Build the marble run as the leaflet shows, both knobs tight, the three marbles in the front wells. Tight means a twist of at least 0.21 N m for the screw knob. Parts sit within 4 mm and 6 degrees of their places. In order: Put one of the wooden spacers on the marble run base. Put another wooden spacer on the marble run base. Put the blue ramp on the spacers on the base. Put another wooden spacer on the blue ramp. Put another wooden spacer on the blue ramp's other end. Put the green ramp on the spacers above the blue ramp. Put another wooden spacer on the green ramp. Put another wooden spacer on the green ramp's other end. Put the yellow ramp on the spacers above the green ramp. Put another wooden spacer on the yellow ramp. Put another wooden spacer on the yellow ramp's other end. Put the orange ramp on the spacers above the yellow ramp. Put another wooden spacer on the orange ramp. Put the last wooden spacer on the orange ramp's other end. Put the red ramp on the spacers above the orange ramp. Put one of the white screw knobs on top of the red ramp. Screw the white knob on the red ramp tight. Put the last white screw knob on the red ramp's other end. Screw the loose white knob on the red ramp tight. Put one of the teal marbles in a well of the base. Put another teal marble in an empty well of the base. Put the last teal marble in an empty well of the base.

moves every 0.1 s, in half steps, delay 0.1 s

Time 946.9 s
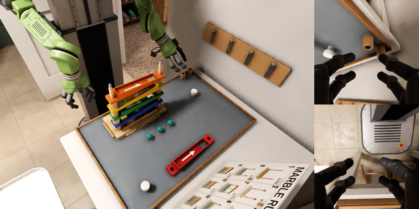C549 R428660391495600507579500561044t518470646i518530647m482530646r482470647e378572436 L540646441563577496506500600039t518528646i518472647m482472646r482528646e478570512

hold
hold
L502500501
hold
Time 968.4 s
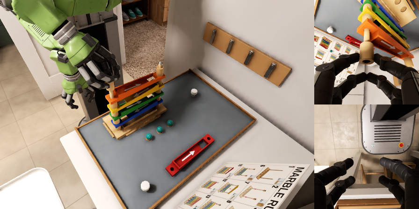C549 R428660390495600507579500561044t518470646i518530647m482530646r482470647e378572436 L473598358562577487521500598019t518517647i518482647m482495642r482507642e476557431

L499544502
L499534502t500490497i500515495m500504499r500496499
L501518502t500497499i500505499m500501500r500499500
Lt500501500i500499500m500499500r500501500
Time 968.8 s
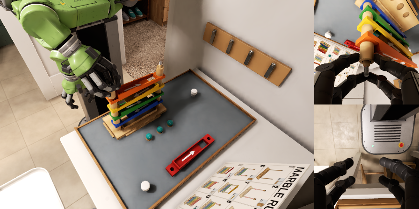C549 R428660390495600507579500561044t518470646i518530647m482530646r482470647e378572436 L473607358562577487521500598019t518517647i518482647m482494643r482507643e476561431

Lt500501500i500499500
Lt500502500i500498500m500498500r500502500
Lt500502500i500498500m500497500r500502500
Lt500505500i500495500m500491501r500508501
Lt500508499i500493499m500485502r500514502
Lt500506500m500485503r500514503
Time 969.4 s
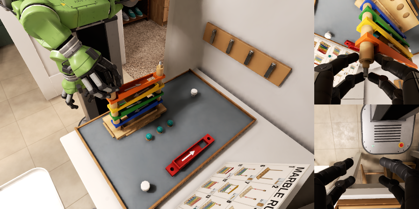C549 R428660390495600507579500561044t518470646i518530647m482530646r482470647e378572436 L473607358562577486521500598027t518521647i518478647m482490643r482511643e476561431

Lm500489502r500511502
Li500499500m500493502
hold
Lr500502501
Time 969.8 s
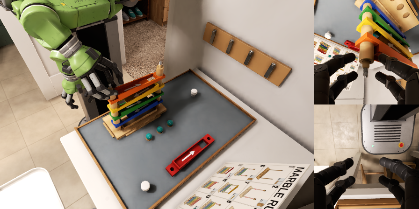C549 R428660390495600507579500561044t518470646i518530647m482530646r482470647e378572436 L473607358562577486521500598038t518527647i518473647m482475646r482525646e476561431

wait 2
L480490505
L462478508499498502500t500502500i500498500m500497500r500502500
L480470498500492506500t500503500i500497500m500496500r500504500
L514472485503484511500i500497500
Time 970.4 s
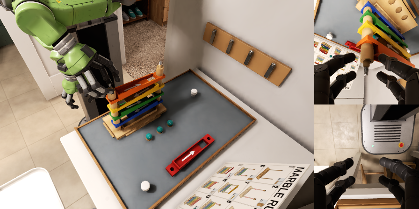C549 R428660390495600507579500561044t518470646i518530647m482530646r482470647e378572436 L469605359562577487520501598039t518527647i518473647m482473647r482527647e474559431

L558490472503476518500r500502500
L590510467502472521500
L602530470500470523500
L601542474498470522500
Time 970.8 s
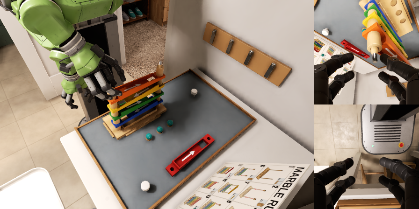C549 R427660390495600507579500561044t518470646i518530647m482530646r482470647e378572436 L478603354554584498504500600044t518530647i518470647m482470647r482530647e478556425

L598546477498470522500
L593546478495472524500
L594546476494472523500
L596548477494470523500
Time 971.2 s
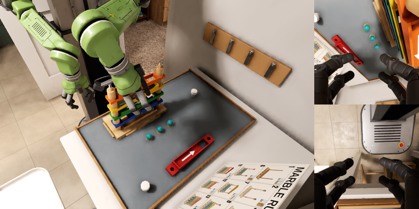C549 R428660390495600507579500561044t518470646i518530647m482530646r482470647e378572436 L499613349537593507481500598044t518530647i518470647m482470647r482530647e488558421

L598550477492470521500
L596552475490472520500
L596552475490472520500
L594552474488472520500
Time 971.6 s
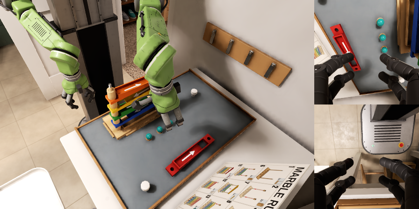C549 R428660390495600507579500561044t518470646i518530647m482530646r482470647e378572436 L519624344520598509460499592044t518530647i518470647m482470647r482530647e499560414

L590550475487472517500
L583548478487474515500
L567538483488480513500
L549526489489486509500
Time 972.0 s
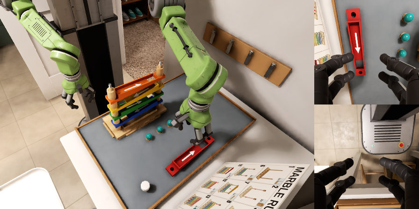C549 R428660390495600507579500561044t518470646i518530647m482530646r482470647e378572436 L539635338504600505442499581044t518530647i518470647m482470647r482530647e512559407

L524512494
L506502500498498499500
hold
hold
